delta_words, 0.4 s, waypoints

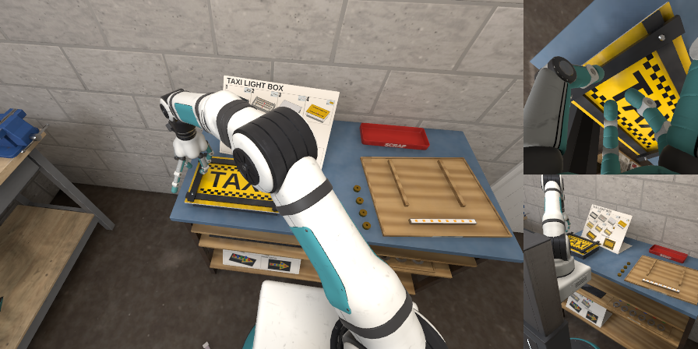R -218 674 541, 0 100 0, 99 0 -12, 36, tips 0 -26 146, 113 -37 129, 15 21 147, -15 21 147, -113 -37 129. Base. Head 8 53. Camera 796, 0 80 60, 100 0 0

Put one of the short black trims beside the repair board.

R down 50 near 1 tipaway 0 open 1t500500500i500500500m500500500r500500499l500500500 B500500500 E500500
